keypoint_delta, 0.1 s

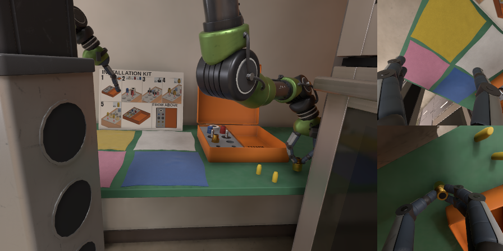R 391 291 680, -7 100 1, -97 -7 22, 11, tips 0 -13 145, 12 16 147, -12 14 147. L -336 110 828, 0 100 0, 83 0 56, 126, tips 0 75 145, 12 -74 147, -12 -74 147. Base. Camera 343, 1 27 96, 100 -5 0

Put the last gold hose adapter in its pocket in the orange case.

R499468500489500503511501498t500510496i500491497m500490496 L500500500 B500500500
